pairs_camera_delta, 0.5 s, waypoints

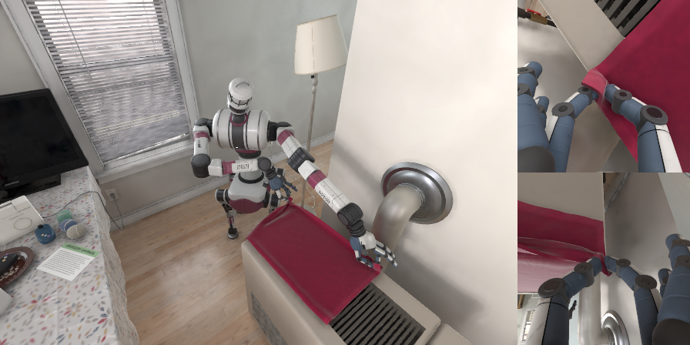R 156 141 1291, 56 80 23, 43 -51 74, 0, tips 0 -10 143, 23 78 145, 0 5 147, -23 78 145. L 461 366 959, 46 87 16, -82 35 44, 0, tips 0 8 144, 23 -77 145, 0 -4 147, -23 -78 145. Camera 1615, -3 -82 -57

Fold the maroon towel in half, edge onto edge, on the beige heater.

R: position x=+4 y=+26 z=+21 rotation rx=-0.1 ry=+4.1 rz=-0.6 thumb thumb_x=+0 thumb_y=+27 thumb_z=-16 index index_x=+0 index_y=+0 index_z=+0 middle middle_x=+0 middle_y=-44 middle_z=-36 ring ring_x=+0 ring_y=+0 ring_z=+0 | L: position x=+3 y=-5 z=-3 rotation rx=+0.0 ry=+0.0 rz=-0.2 grip=+22 thumb thumb_x=+0 thumb_y=+22 thumb_z=+1 index index_x=+0 index_y=-20 index_z=-11 middle middle_x=+0 middle_y=-24 middle_z=-1 ring ring_x=+0 ring_y=-20 ring_z=-11
